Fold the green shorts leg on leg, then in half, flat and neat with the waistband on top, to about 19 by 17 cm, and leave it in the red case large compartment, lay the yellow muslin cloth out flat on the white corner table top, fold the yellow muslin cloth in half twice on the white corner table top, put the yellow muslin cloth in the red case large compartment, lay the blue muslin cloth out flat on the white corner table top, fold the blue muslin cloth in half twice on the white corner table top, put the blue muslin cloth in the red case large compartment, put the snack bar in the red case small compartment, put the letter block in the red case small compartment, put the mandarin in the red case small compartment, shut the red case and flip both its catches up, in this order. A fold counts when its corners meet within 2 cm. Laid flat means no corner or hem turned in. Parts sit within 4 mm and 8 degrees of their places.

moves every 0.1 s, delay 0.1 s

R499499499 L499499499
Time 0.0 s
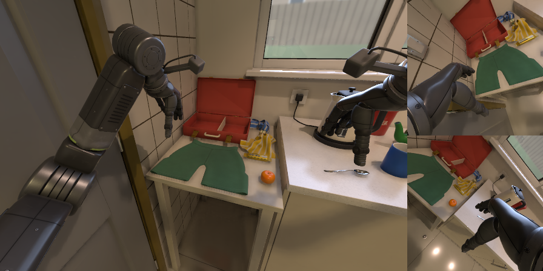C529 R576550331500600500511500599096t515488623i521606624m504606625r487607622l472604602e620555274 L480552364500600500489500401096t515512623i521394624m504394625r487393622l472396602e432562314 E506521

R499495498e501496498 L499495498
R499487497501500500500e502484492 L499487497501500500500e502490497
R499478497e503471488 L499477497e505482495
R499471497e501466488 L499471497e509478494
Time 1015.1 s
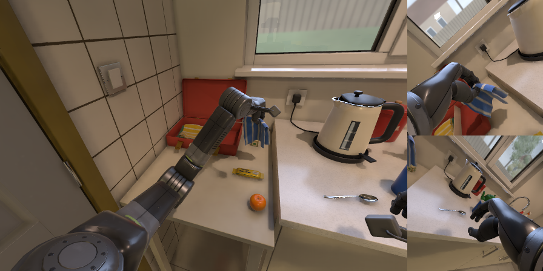C532 R591582296524591535553458573020t515529624i523564625m506565625r490540566l479539560e622558206 L545576396525590536449543426000t515459622i524445625m505446624r490457556l478458551e470597335 E543528

L479498519501497500500
L478498519501497500500
L478498519501497499500
L478498519501497499500
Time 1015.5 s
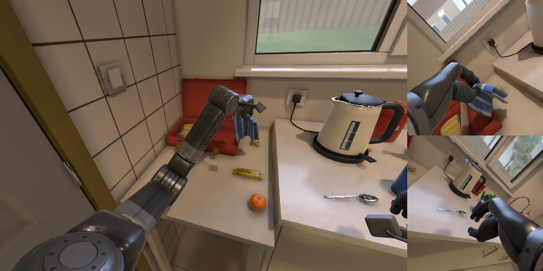C532 R591582297524591535553458573020t515529624i523564625m506565625r490540566l479539560e622558206 L535575406524589538453545424000t515459622i524445625m505446624r490457556l478458551e465596336 E543528

L479498519501497499500
L479498519501497500500
L479498519501497500500
L478498519501497500500
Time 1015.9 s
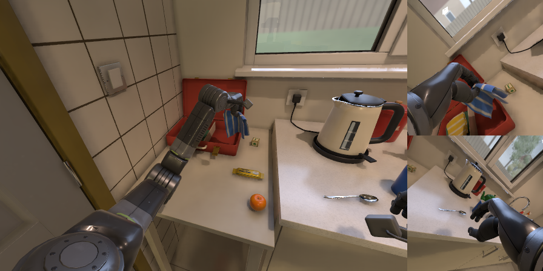C532 R591582296524591535553458573020t515529624i523564625m506565625r490540566l479539560e622558206 L528575413522589539456545423000t515459622i524445625m505446624r490457556l478458551e461595337 E543528

L478498519501497499500
L478499519501497499500
L478499519
L479499518501498500500
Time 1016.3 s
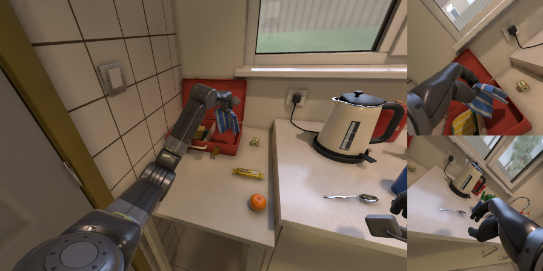C532 R591582296524591535553458573020t515529624i523564625m506565625r490540566l479539560e622558206 L519575421522589541459546421000t515459622i524445625m505446624r490457556l478458551e457593337 E543528

L478499518502497500500
L478500518502497500500
L478500518
L479500519501498499500
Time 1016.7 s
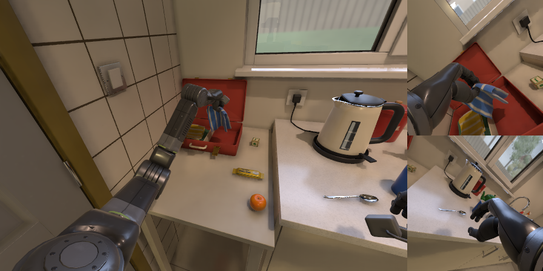C532 R591582296524591535553458573020t515529624i523564625m506565625r490540566l479539560e623558206 L510576429520588543461548421000t515459622i524445625m505446624r490457556l478458551e454591338 E543528

L479500519501497499500
L479501519501497499500
L479500519501497500500
L480501519501498500500
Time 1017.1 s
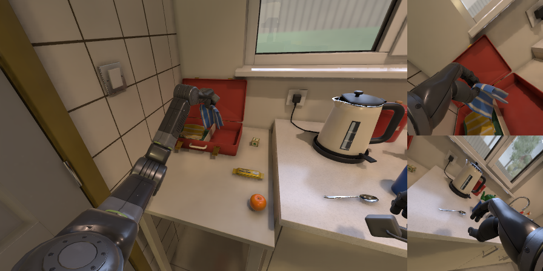C532 R591582296524591535553458573020t515529624i523564625m506565625r490540566l479539560e623558205 L501577438520587544465549420000t515459622i524445625m505446624r490457556l478458551e452589339 E543528

L481500519502498500500
L481501519502498499500
L481501520502498499500
L482502521502498499500
